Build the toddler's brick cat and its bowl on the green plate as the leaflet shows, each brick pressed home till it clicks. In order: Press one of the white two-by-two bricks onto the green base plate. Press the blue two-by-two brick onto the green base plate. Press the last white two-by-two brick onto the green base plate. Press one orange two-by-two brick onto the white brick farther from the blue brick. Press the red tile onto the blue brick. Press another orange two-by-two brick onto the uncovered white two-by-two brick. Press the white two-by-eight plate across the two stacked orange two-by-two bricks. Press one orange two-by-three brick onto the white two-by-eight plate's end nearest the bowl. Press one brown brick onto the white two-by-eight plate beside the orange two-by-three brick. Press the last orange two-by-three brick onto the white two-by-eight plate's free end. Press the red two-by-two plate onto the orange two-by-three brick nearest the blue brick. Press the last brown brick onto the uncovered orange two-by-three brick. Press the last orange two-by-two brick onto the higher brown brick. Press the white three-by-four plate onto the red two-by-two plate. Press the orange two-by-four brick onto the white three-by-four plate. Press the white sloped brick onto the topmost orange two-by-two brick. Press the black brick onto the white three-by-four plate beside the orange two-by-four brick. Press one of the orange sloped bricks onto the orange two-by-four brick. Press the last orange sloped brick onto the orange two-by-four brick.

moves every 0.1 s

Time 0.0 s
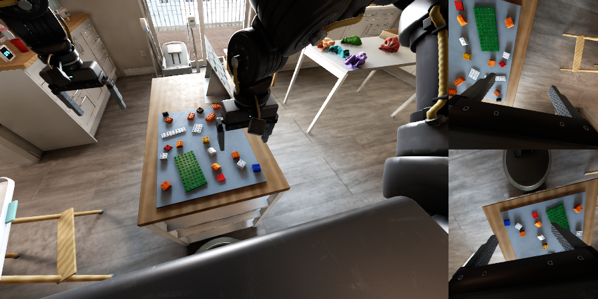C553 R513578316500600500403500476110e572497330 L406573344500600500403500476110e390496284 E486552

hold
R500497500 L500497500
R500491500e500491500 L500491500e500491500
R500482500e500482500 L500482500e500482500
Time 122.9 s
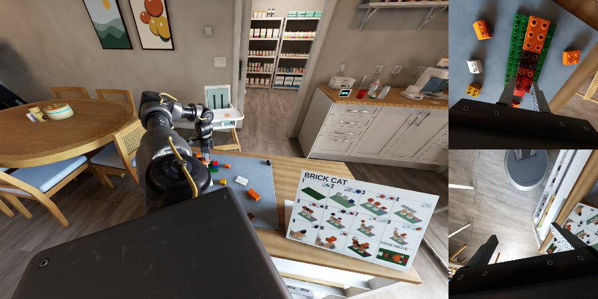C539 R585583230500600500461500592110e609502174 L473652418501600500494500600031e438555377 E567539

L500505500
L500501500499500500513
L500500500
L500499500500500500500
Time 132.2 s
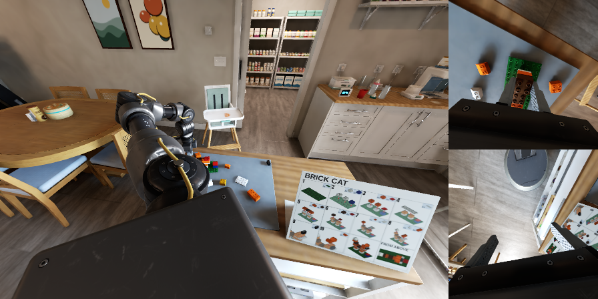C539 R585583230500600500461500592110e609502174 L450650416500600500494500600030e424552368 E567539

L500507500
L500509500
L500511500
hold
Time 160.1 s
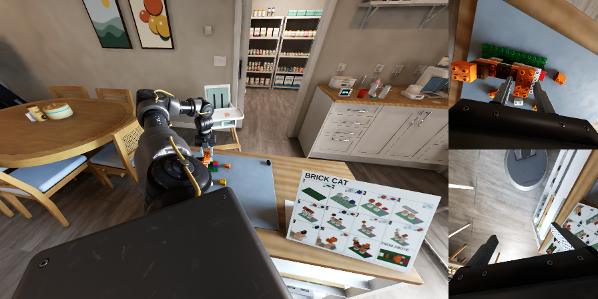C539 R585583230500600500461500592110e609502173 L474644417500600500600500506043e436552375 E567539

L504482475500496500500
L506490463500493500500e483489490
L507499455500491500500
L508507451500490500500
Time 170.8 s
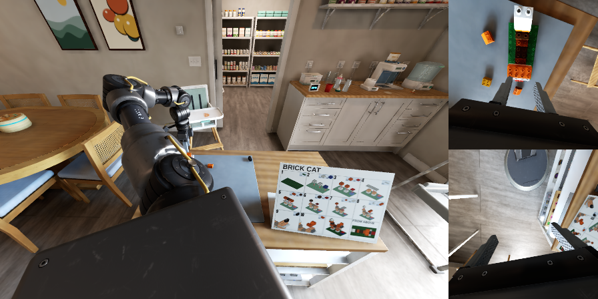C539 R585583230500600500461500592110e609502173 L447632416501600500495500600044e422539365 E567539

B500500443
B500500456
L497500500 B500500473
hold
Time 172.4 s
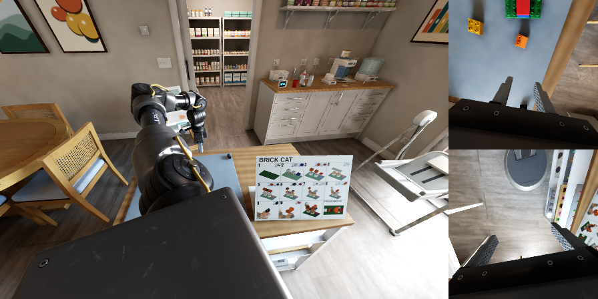C539 R585583230500600500461500592110e609502173 L467640424501600500484501599044e437549375 E567539

L548522518501492500500
L549523518501492500500
L548522518500492501500
L548522518500492500500
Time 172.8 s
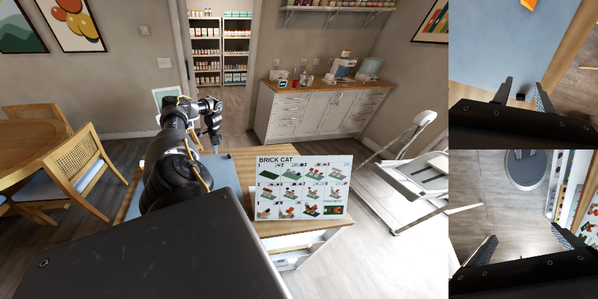C539 R585583230500600500461500592110e609502173 L487649432500600500473500596044e457562383 E567539

L548523517500492500500
L543520515501493500500e567518503
L536518513501495501500e571512497
L526514510501497500500e566512493
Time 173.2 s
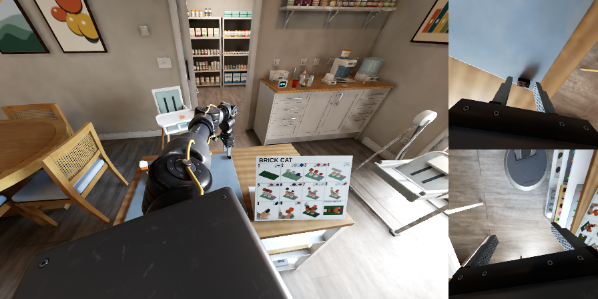C539 R585583230500600500461500592110e609502173 L505659437500600499463501593044e486571384 E567539

L517509508501499500500
L507504505
L502501503
hold
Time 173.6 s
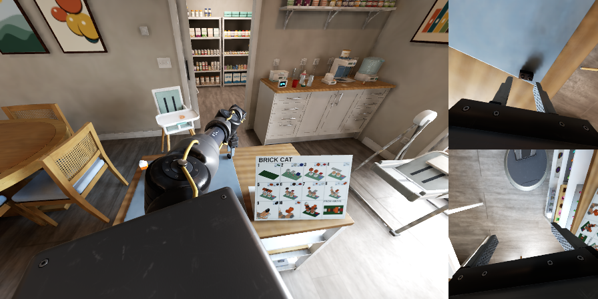C539 R585583230500600500461500592110e609502174 L510661440500600500462500593044e500574381 E567539

hold
L498502501
L497504502500499500500
L498507502
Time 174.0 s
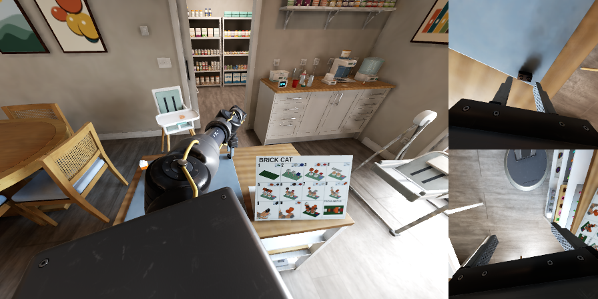C539 R585583230500600500461500592110e609502173 L509662440500600500462500592044e500575381 E567539

L498510501
L499511500
L500510500
L500509500
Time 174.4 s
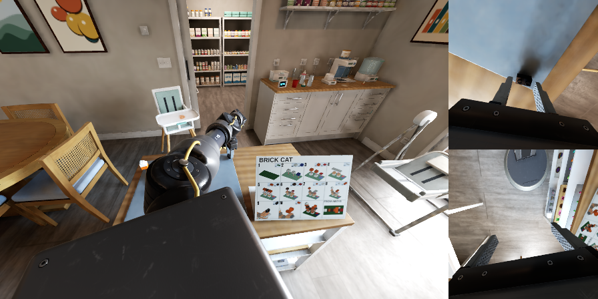C539 R585583230500600500461500592110e609502173 L509666441500600500461500592044e501578380 E567539

L500508500
hold
hold
hold
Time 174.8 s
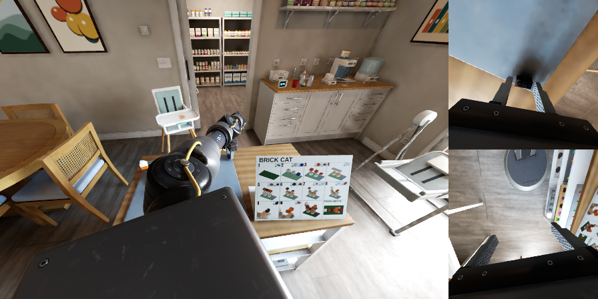C539 R585583230500600500461500592110e609502173 L509668441501600500461500592044e501579380 E567539

L500500500500499500460
L500500500500500500460
L500500500500500500460
L500500500500500500467
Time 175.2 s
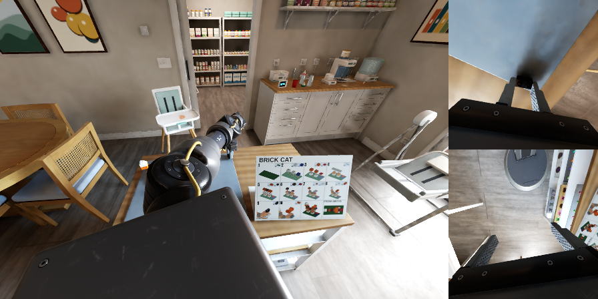C539 R585583230500600500461500592110e609502173 L509668441500600500461500592031e501579380 E567539

hold
hold
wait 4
L493496497e484489507
L486492494e462478513
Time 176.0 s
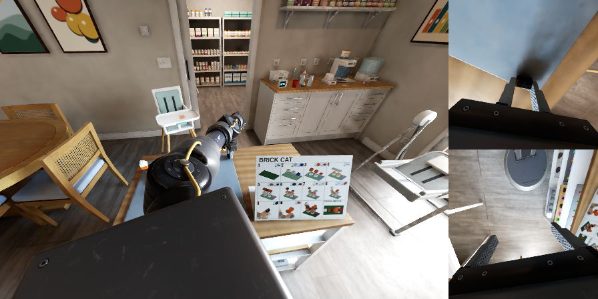C539 R585583230500600500461500592110e609502173 L508668440500600500461500592030e498578381 E567539

L475487491
L466483487
L458480484500501500500
L454481481
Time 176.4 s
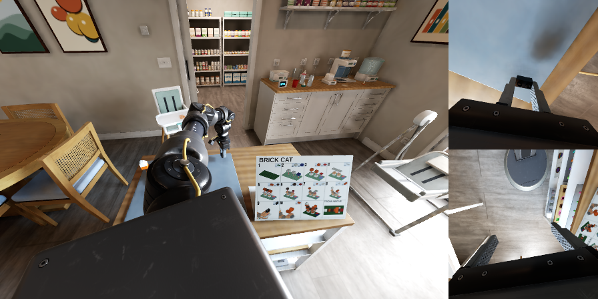C539 R585582230500600500461500592110e609502173 L495662435500600500461500592030e472567384 E567539

L452481479500501500500
L452482479
L451482480499501500500
L452482481
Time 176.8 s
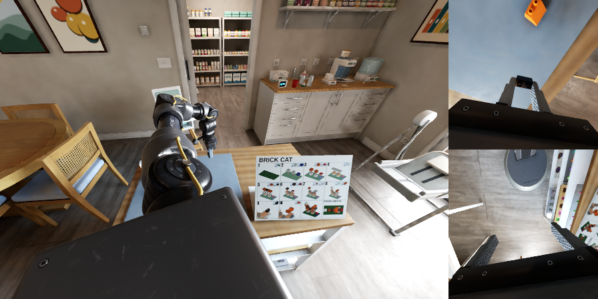C539 R585583230500600500461500592110e609502173 L474654427500600501463499593030e446557380 E567539

L453482481499501500500
L452482480500501500500
L452483480
L451483481500501500500
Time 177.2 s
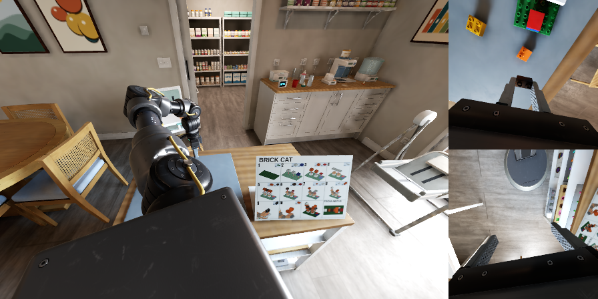C539 R585583230500600500461500592110e609502173 L454646419500600501464499593030e429548371 E567539

L451483481
L453484481499501500500e469486474
L454486482e473488475
L459489484
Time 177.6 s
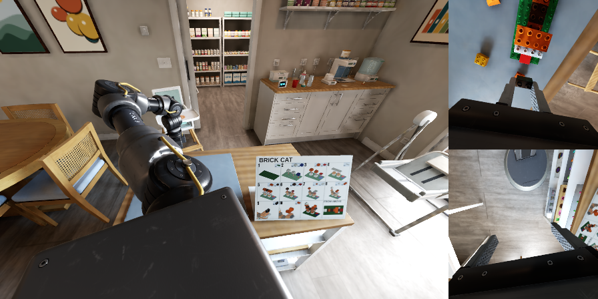C539 R585583230500600500461500592110e609502174 L434640411500600500465500594030e416541360 E567539

L468495487
L478501491
L489505496
L496506499
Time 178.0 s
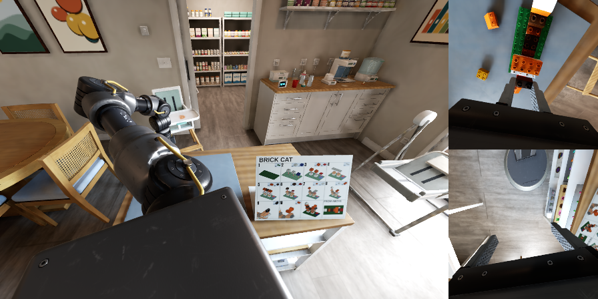C539 R585583230500600500461500592110e609502174 L424639407500600500465500594030e411539355 E567539

L500505500
L501503500
hold
hold
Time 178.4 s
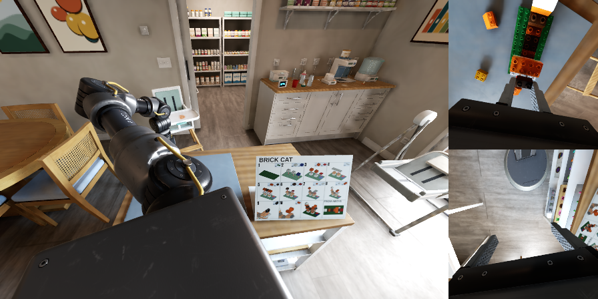C539 R585583230500600500461500592110e609502173 L424641407500600500465500594030e411540355 E567539

hold
L500500500
L500501500
L500503500500501500500
L501505500
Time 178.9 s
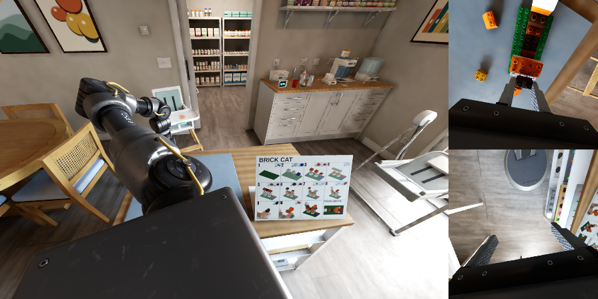C539 R585583230500600500461500592110e609502173 L424641407500600500465500594030e411540355 E567539

L500508499
L500509499
L500508500
L499506500
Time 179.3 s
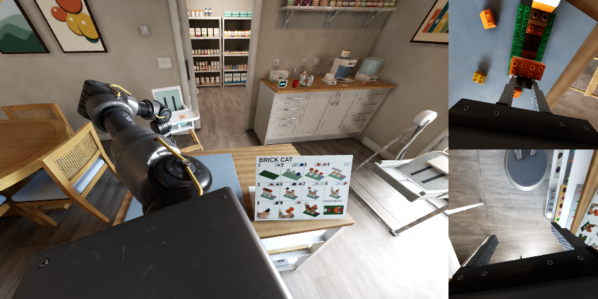C539 R585583230500600500461500592110e609502173 L424645407500600500466500594030e412542356 E567539

L499504500
L499503500
L500503500
L500504500
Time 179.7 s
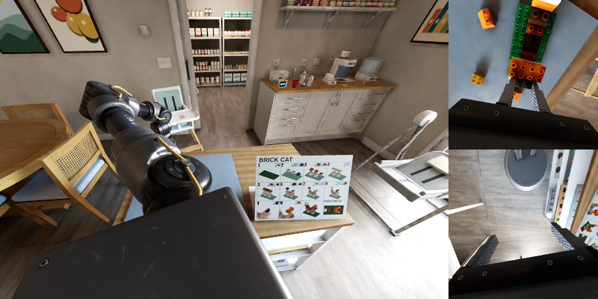C539 R585583230500600500461500592110e609502173 L424646407500600500466500594030e412542357 E567539

L500504500
L500505500
L500506500
L500505500
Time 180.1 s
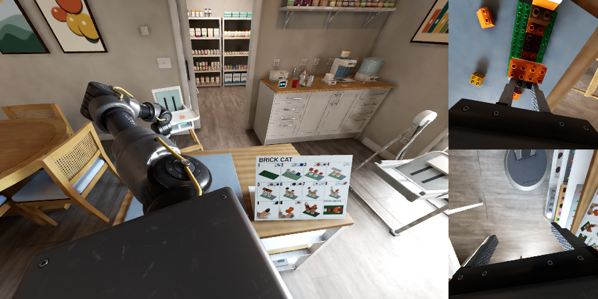C539 R585583230500600500461500592110e609502174 L424647407500600500466500594030e412543357 E567539

L500505500
hold
hold
L500503500
L500501500500500499513
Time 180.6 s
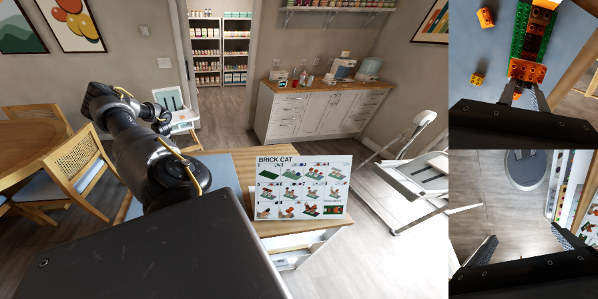C539 R585583230500600500461500592110e609502174 L424647407500600500466500594030e412543357 E567539

L500500500
hold
hold
hold
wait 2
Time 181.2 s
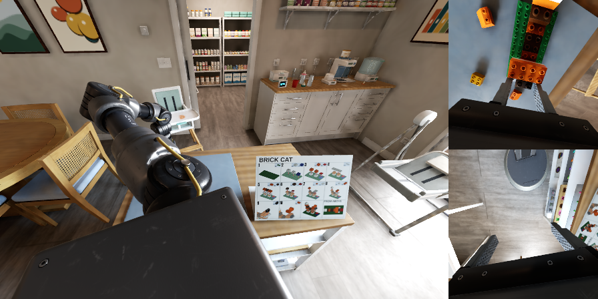C539 R585582230500600500461500592110e609502174 L424647407501600500466500594043e412543357 E567539

L500491499
L501482497500501500500
L503477489500505500500
L504477481500510500496
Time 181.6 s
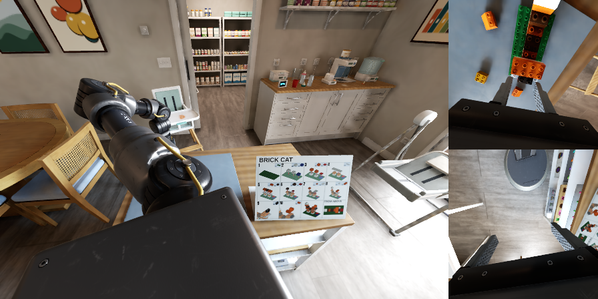C539 R585582230500600500461500592110e609502173 L424642405501600500468500595043e411539354 E567539

L502484477500514500500
L500493477500518500500e488491483
L498500477500520500500
L497504478500520500500
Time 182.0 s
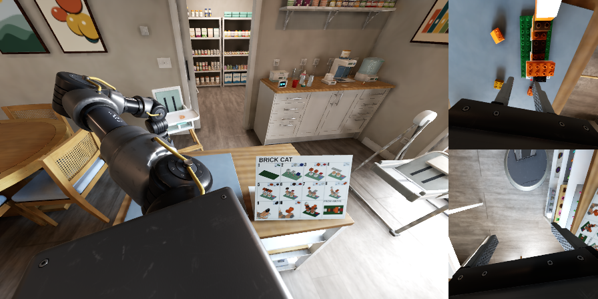C539 R585583230500600500461500592110e609502174 L424637396500600500492500600039e406534347 E567539

L495506479500519500500
L494506479500519500500
L493506479500520500500
L492507480500520500500
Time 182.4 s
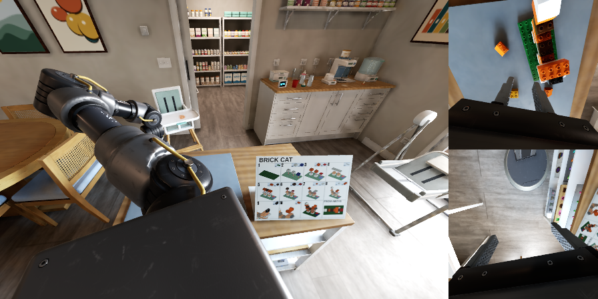C539 R585583230500600500461500592110e609502174 L422640387500600501521499598039e403532342 E567539

L490509481500520500500
L489510481499519500500
L489511481499519500500
L488512482500519500500e493504490
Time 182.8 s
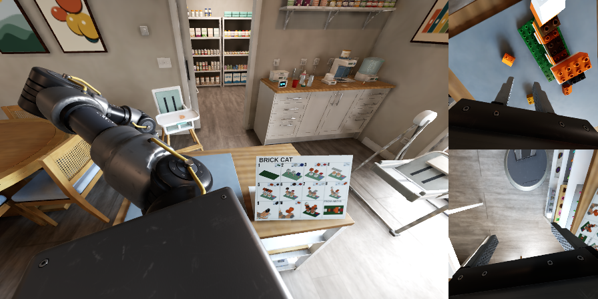C539 R585583230500600500461500592110e609502173 L418644379500600500548500588039e401531338 E567539

L485514483500520500500
L484518483500519500500
L484525486500515500500
L485530490500509500500
